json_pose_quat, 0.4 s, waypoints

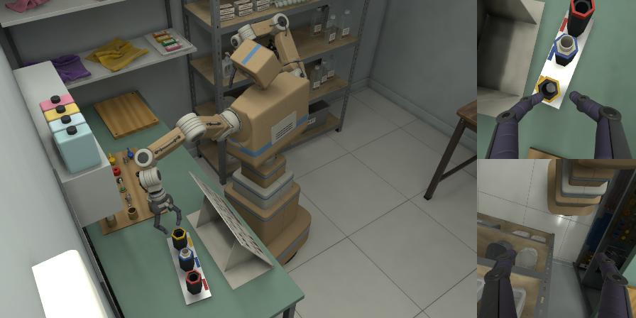R 314 -146 238, 0 0 -100, 0 100 0, 126, tips 0 -74 146, 0 74 147. L -117 714 141, -34 1 -94, 3 100 0, 41, tips 0 29 146, 0 -29 147. Base. Camera -976 1237 1400, 50 -53 -68, -73 -68 -1
{"right": {"position": [0.314, -0.146, 0.238], "rotation": [0.001, 0.000, -1.000, 0.001], "gripper": 0.126, "thumb": [0.000, -0.074, 0.146], "index": [0.000, 0.074, 0.147]}, "left": {"position": [-0.117, 0.714, 0.141], "rotation": [0.174, -0.014, -0.985, -0.001], "gripper": 0.041, "thumb": [0.000, 0.029, 0.146], "index": [0.000, -0.029, 0.147]}, "base": [0.000, 0.000, 0.000]}

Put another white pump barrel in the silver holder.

{"left": {"position": [0.046, 0.668, 0.148], "rotation": [0.123, -0.070, -0.990, -0.005]}}
